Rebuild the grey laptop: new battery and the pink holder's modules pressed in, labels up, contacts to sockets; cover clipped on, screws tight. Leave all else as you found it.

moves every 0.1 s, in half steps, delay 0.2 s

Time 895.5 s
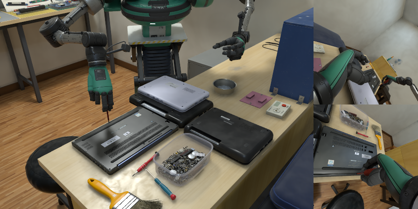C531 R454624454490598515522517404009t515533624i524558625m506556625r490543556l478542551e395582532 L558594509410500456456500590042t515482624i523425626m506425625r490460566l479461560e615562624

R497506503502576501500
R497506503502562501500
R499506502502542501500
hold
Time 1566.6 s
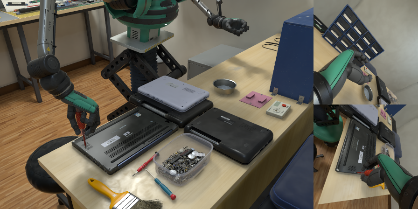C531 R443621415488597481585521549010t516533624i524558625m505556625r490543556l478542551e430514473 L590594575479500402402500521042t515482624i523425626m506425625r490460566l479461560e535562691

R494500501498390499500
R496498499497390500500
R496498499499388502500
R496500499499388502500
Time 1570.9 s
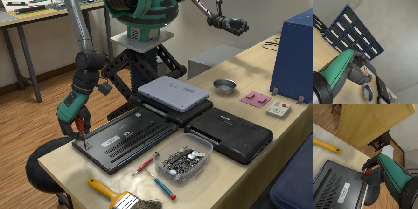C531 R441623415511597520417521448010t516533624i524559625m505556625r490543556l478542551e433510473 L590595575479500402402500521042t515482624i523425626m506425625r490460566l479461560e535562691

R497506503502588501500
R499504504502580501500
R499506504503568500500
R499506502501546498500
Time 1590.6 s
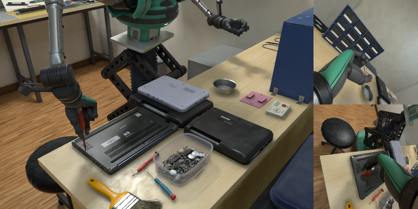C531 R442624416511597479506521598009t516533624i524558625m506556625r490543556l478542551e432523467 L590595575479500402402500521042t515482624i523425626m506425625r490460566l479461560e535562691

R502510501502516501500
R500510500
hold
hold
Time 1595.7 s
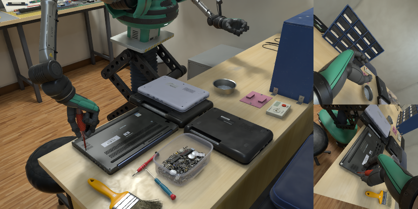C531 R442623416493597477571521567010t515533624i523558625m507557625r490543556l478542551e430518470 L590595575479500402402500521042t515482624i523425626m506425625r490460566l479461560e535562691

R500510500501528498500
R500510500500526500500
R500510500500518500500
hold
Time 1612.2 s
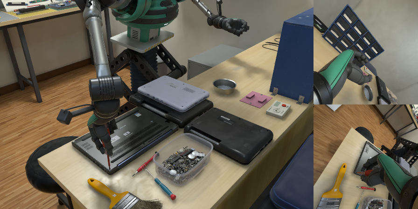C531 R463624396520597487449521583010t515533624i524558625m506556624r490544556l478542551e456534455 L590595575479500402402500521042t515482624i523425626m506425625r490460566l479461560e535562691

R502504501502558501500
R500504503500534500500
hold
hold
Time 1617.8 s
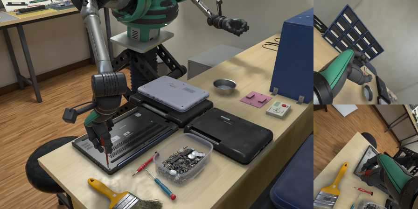C531 R462621395522597495424520562010t516533624i524558625m506556625r490544556l478542551e453532456 L590594575479500402402500521042t515482624i523425626m506425625r490460566l479461560e535562691

R501500498499390502500
R503500497499390502500e478458521
R503500497499390502500
R503500500499396502500
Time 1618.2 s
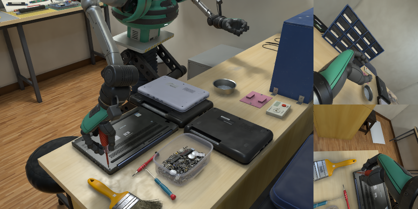C531 R462621395518598512403519487010t516533624i524558625m506556625r490544556l478542551e449524459 L590594575478500402402500522042t515482624i523425626m506425625r490460566l479461560e535562691

R503500500500434500500
R502500501500476500500
hold
hold
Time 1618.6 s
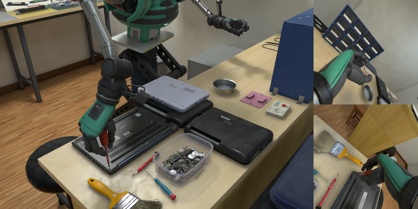C531 R462621395505598521433519428010t516533624i524558625m506556625r490544556l478542551e445517464 L590594575478500402402500522042t515482624i523425626m506425625r490460566l479461560e535562691

R500504500i497490497m500495498
R501508498
R501510498
R501508498
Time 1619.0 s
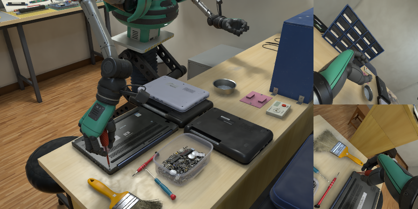C531 R462622395504598521434519427010t516533624i524558625m506556625r490544556l478542551e445517464 L590595575478500402402500522042t515482624i523425626m506425625r490460566l479461560e535562691

hold
hold
hold
R502500501
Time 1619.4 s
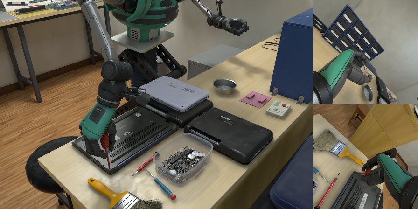C531 R462623395504598521434519427010t516532624i523558626m506556625r490544556l478542551e445518463 L590595575479500402402500521042t515482624i523425626m506425625r490460566l479461560e535562691

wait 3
R500502500500508500500
R499502502500522500500
R500504503500540500500
R500504503501556498500
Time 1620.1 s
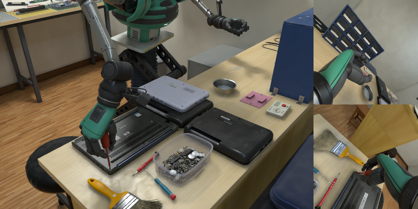C531 R463623395505598521433518428010t516532624i523558626m506556625r490544556l478542551e445519463 L590594575479500402402500521042t515482624i523425626m506425625r490460566l479461560e535562691

R499504502501570498500
R499504502501582498500
R500504503503586500500t500516494i499491496m500495497
R500504503503588500500
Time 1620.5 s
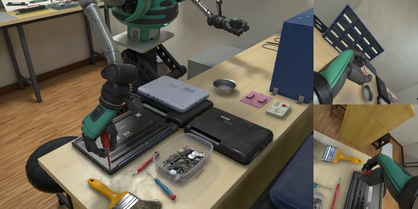C531 R463623395513598517411519458010t516532624i523558626m506556625r490544556l478542551e447522461 L590595575479500402402500521042t515482624i523425626m506425625r490460566l479461560e535562691

R499504502502580501500
R499504502500568500500
R499504502501546498500
R500504500501522498500
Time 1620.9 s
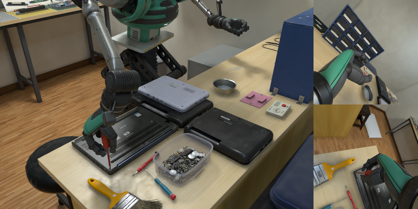C531 R463624396520598507403519517010t515532624i524558625m506556625r490544556l478542551e451530457 L590595575479500402402500521042t515482624i523425626m506425625r490460566l479461560e535562691

hold
hold
R498502499
R496500499
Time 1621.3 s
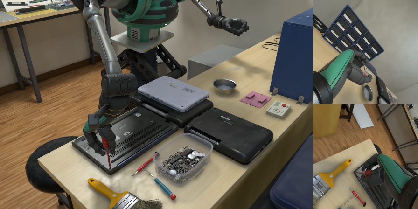C531 R463624396522598503409519537010t515532624i524558625m506556625r490544556l478542551e453532456 L590595575479500402402500521042t515482624i523425626m506425625r490460566l479461560e535562691

Rt502516495
hold
hold
R500502500500508500500
R500502500500522500500
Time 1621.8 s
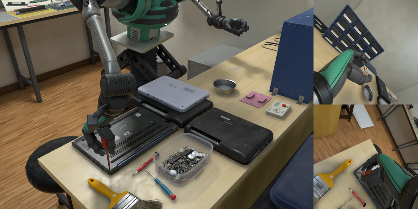C531 R463624396522598503409519537010t515532624i524558625m506556625r490544556l478542551e452532456 L590594575479500402402500521042t515482624i523425626m506425625r490460566l479461560e535562691

R502502501500540500500
R502504501500556500500
R502504501500570500500
R500504503500582500500
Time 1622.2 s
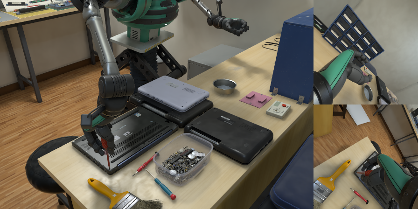C531 R463624396522598499416519551010t515532624i524558625m506556625r490544556l478542551e453533456 L590595575479500402402500521042t515482624i523425626m506425625r490460566l479461560e535562691

R502504501500588500500
R500504500501588498500
R500504500501580498500
R500502500501566498500
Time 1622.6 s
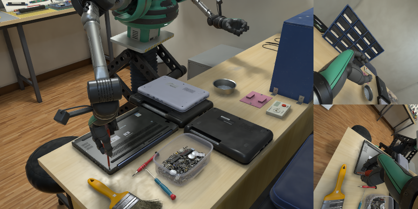C531 R463624396518598487456520587010t515532624i524558625m506556624r490544556l478542551e455538455 L590595575479500402402500521042t515482624i523425626m506425625r490460566l479461560e535562691

R500502500500546500500
R500504500500522500500
hold
hold
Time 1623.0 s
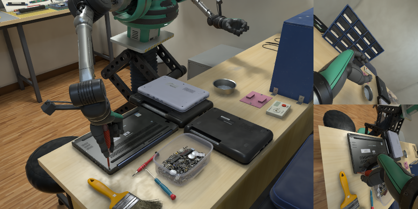C531 R463624395511597480501520598010t515532624i524558625m506556624r490544556l478542551e452540455 L590595575479500402402500521042t515482624i523425626m506425625r490460566l479461560e535562691

hold
R499502502502508501500
R499504502502524501500
R500504500500542500500
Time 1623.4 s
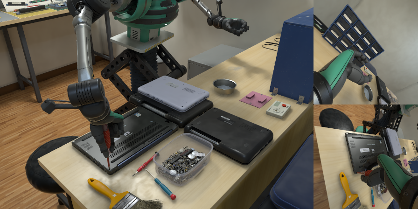C531 R463624396510597480504520598010t515532624i524558625m506556624r490544556l478542551e451540455 L590595575479500402402500521042t515482624i523425626m506425625r490460566l479461560e535562691

R502504501500556500500
R503502500500568500500
R504502498500580500500
R505504497503588500500t503517495
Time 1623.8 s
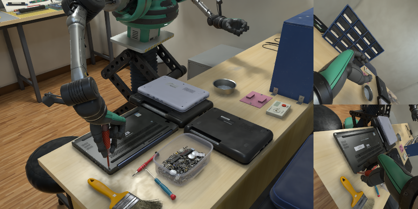C531 R463624396503597477535520591010t515532624i524558625m506556624r490544556l478542551e447540456 L590595575479500402402500521042t515482624i523425626m506425625r490460566l479461560e535562691

R507504498503588500500
R504504498500580500500
R501504498500568500500
R498504499501548498500
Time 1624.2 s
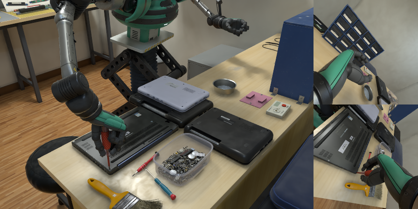C531 R464624395489597481581520554010t516532624i524557625m506556624r490544556l478542551e439537460 L590594575478500402402500522042t515482624i523425626m506425625r490460566l479461560e535562691

hold
hold
R499504502500500500500
hold
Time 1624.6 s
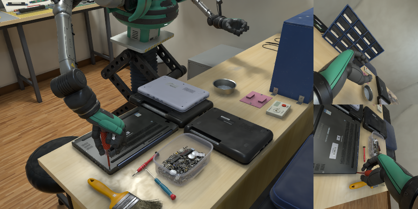C531 R464624395484597484593520530010t516532624i524558625m506556624r490544556l478542551e437530462 L590595575479500402402500521042t515482624i523425626m506425625r490460566l479461560e535562691

hold
R500504500500508500500
R500506500500522500500
R498506499502540501500
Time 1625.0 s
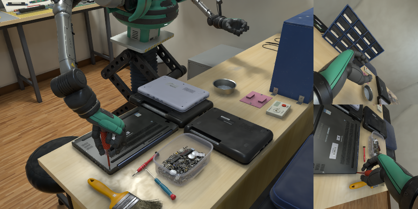C531 R464624395484597484594520529010t516532624i524558625m506556624r490544556l478542551e437530462 L590595575479500402402500521042t515482624i523425626m506425625r490460566l479461560e535562691

R498504499503554500500
R498504499501568498500
R498504499500582500500
R497504497502588501500
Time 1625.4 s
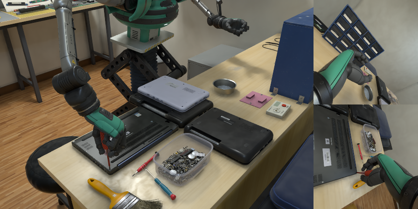C531 R464624395480597490598520498010t516532624i524558625m506556624r490544556l478542551e438525463 L590595575479500402402500521042t515482624i523425626m506425625r490460566l479461560e535562691

R497504497502588501500
R498504496502580501500
R498504499500566500500
R498504499500546500500
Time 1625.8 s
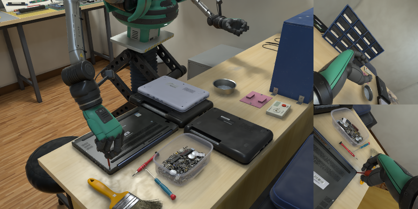C531 R463624394478597504579520441010t516532624i524558625m506556624r490544556l478542551e443516465 L590594575479500402402500521042t515482624i523425626m506425625r490460566l479461560e535562691

R500504500500522500500
hold
hold
R500494500
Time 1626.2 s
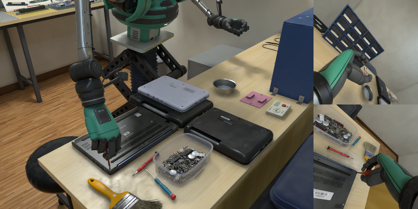C531 R463624394480597509560520422010t516532624i524558625m506556624r490544556l478542551e450511465 L590595575479500402402500521042t515482624i523425626m506425625r490460566l479461560e535562691

R500486500500492500500
R502484501500454500500
R503492503500414500500
R502498504499392502500
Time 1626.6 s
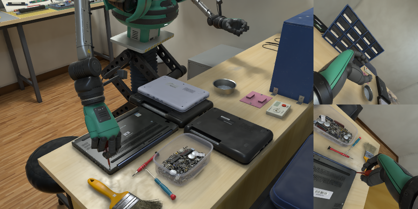C531 R463622394479597508564520426010t516532624i524558625m506556625r490544556l478542551e450510465 L590595575479500402402500521042t515482624i523425626m506425625r490460566l479461560e535562691

R500500503498388499500
R500498503498388499500
R500498503500388500500
R500498503500390500500
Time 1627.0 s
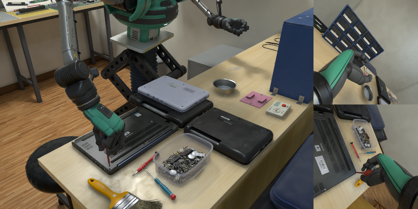C531 R464622395479597491598520491010t516533624i524558625m506556625r490544556l478542551e439520465 L590594575478500402402500522042t515482624i523425626m506425625r490460566l479461560e535562691

R497500503500394500500
R496500502499408502500e512560482
R493500502499422502500
R493498502500426500500
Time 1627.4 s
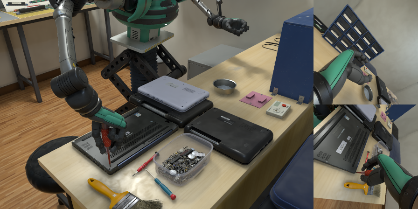C531 R464621395492597479575520563010t516533624i524558625m506556625r490544556l478542551e437534461 L590594575479500402402500521042t515482624i523425626m506425625r490460566l479461560e535562691

R493500502502416501500
R499502502499400502500
R502502501500392500500
R498500499500390500500
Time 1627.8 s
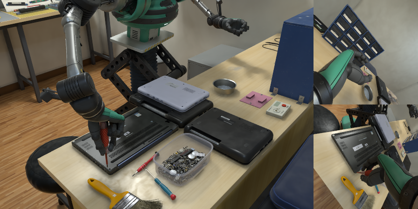C531 R463621395505597478526520594010t516533624i524558625m506556625r490544556l478542551e444540457 L590594575479500402402500521042t515482624i523425626m506425625r490460566l479461560e535562691

R496498499500388500500
R496498499500388500500
R497498497499388502500
R498498496497388500500
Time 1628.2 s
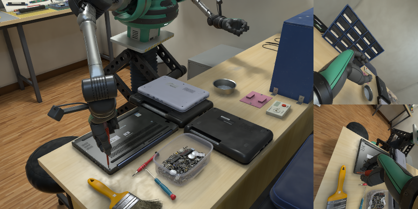C531 R463622395520597489450520584010t516533624i524558625m506556625r490544556l478542551e453538455 L590595575479500402402500521042t515482624i523425626m506425625r490460566l479461560e535562691

R499498494498390499500
R500500497500390500500
R501500496499388502500t501517495
R503502497499388502500e471462520
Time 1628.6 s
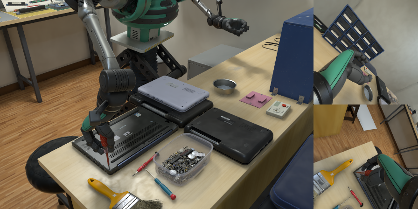C531 R462621395522597507404520521010t516533624i524558625m506556625r490544556l478542551e449532457 L590595575479500402402500521042t515482624i523425626m506425625r490460566l479461560e535562691

R503502497500390500500
R503500500500394500500
R503500500498426499500
hold
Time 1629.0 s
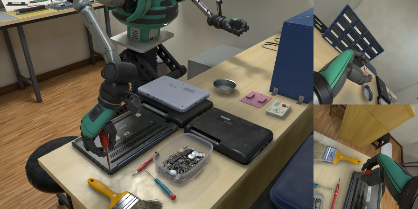C531 R462622394510597521419520445010t516533624i524558625m506556625r490544556l478542551e442525461 L590595575478500402402500522042t515482624i523425626m506425625r490460566l479461560e535562691

R500500500500494500500
R500498500500500500500
hold
hold
